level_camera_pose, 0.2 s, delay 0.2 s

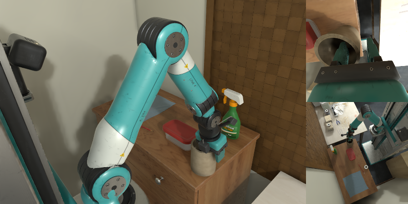R 178 598 651, 20 97 17, 64 0 -77, 48. Camera 698, -3 50 87, 100 7 0
R545649413520597517564500423048

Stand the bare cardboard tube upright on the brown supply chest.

R544649413520597517564500423008
